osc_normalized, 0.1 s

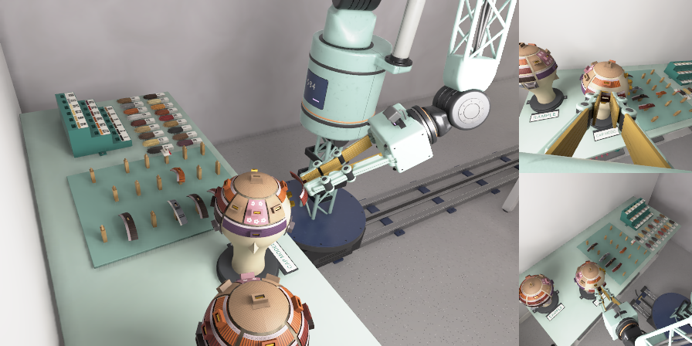R 555 547 272, 80 -29 -53, -34 -94 -1, 22. Camera 1040 1067 788, -44 -68 -59, -87 50 8

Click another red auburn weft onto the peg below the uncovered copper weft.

[0.032, -0.008, -0.026, -0.018, -0.016, -0.021, 1.00]
